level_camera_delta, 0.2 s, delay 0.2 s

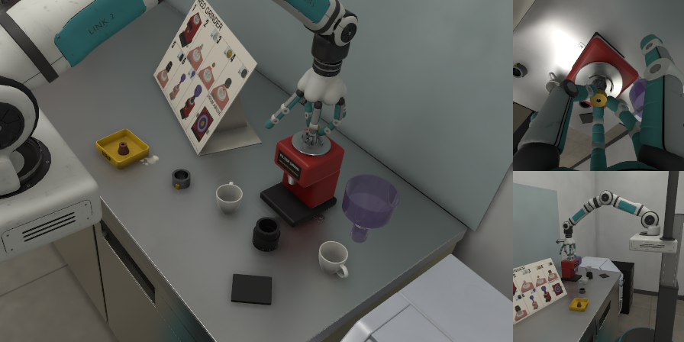R 201 740 1010, 0 100 0, 39 0 -92, 19, tips 0 -17 146, 90 -29 145, 11 14 146, -10 14 147, -99 -32 140. Base. Camera 975, 6 66 75, 100 -9 0

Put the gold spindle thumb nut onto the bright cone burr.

R501501500500595499485t500507497i500500500m497495497r503494497l500500500 B500500500
